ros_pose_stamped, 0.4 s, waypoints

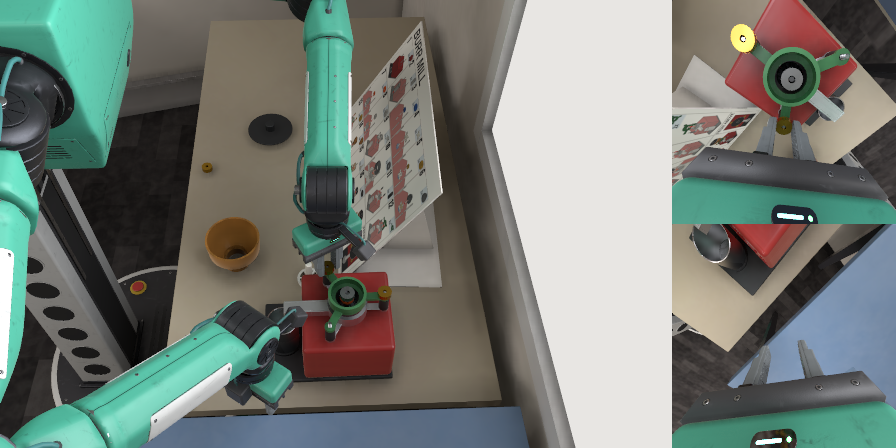R 352 -407 922, 0 -1 -100, 81 -58 0, 41. L 466 -164 928, 0 0 -100, -88 -48 0, 22. Base. Camera 457 -803 1887, 2 61 -79, 100 -3 0
right_pose: {position: {x: 0.3520, y: -0.4066, z: 0.9219}, orientation: {x: 0.889, y: 0.458, z: -0.002, w: 0.003}}
right_gripper: {position: 0.0407}
left_pose: {position: {x: 0.4661, y: -0.1636, z: 0.9278}, orientation: {x: 0.860, y: -0.510, z: -0.002, w: 0.001}}
left_gripper: {position: 0.0224}
base: {forward: 0.0000, left: 0.0000, turn_left: 0.000}

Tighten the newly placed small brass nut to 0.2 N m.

right_pose: {position: {x: 0.3517, y: -0.4066, z: 0.9219}, orientation: {x: 0.889, y: 0.458, z: -0.002, w: 0.004}}
left_pose: {position: {x: 0.4647, y: -0.1632, z: 0.9280}, orientation: {x: 0.858, y: -0.514, z: -0.002, w: 0.001}}
left_gripper: {position: 0.0354}
